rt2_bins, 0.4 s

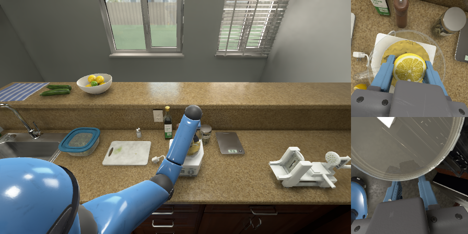R 190 -629 1136, 11 -42 -90, -29 -88 38, 33. L 695 227 1189, 41 20 -89, 44 -90 0, 54. Base. Head 25 38. Camera 109 36 1768, 71 33 -62, 42 -91 0

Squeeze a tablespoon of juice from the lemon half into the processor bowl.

0 128 128 128 128 128 128 251 128 127 128 128 128 128 113 128 128 128 128 128
